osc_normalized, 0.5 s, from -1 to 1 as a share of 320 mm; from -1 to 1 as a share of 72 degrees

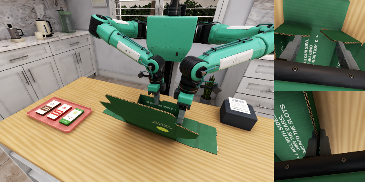R 552 33 53, 2 14 -99, -99 12 -1, 3. L 660 161 96, 2 0 -100, 99 -12 2, 70. Base. Camera 1108 124 471, -79 -29 -53, -35 94 0

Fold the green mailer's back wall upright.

[0.003, 0.002, -0.001, 0.000, 0.000, 0.000, 1.00, -0.027, 0.004, -0.048, 0.002, 0.012, -0.003, -0.08, -0.001, 0.000, 0.000]
